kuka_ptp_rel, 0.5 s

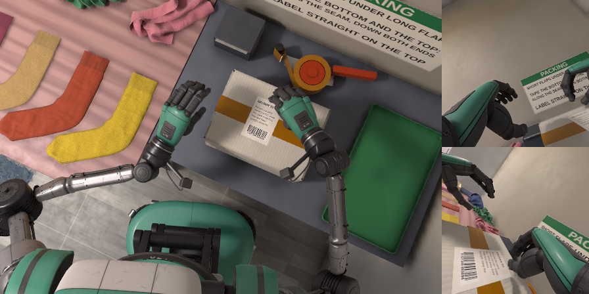R joints 2 42 10 119 75 -47 -26, 513 -247 174, 46 33 -83, 69 46 56, 12, tips 15 33 124, 21 60 125, 4 60 125, -12 61 122, -27 63 109. L joints 47 37 -73 121 133 47 -79, 497 -62 218, 72 -52 -45, -48 9 -87, 60, tips 15 -9 124, 21 -84 125, 4 -84 125, -13 -85 122, -27 -87 110. Torso joints 262. Base. Camera 269 -131 1199, 12 2 -99, 8 -100 -1

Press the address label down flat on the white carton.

R: PTP_REL {A1 1.89, A2 1.69, A3 0.98, A4 1.61, A5 -0.22, A6 -2.08, A7 3.82}
R: GRIP(31.0)
R: SET_thumb({thumb_x -0.3, thumb_y -12.0, thumb_z 0.0})
R: SET_index({index_x -0.3, index_y 12.2, index_z 0.5})
R: SET_middle({middle_x 0.3, middle_y 12.0, middle_z 0.3})
R: SET_ring({ring_x 0.0, ring_y 12.1, ring_z 0.0})
R: SET_little({little_x 0.0, little_y 12.0, little_z 0.0})
L: PTP_REL {A1 -0.02, A2 0.12, A3 0.02, A4 0.16, A5 0.03, A6 0.03, A7 -0.02}
L: GRIP(59.7)
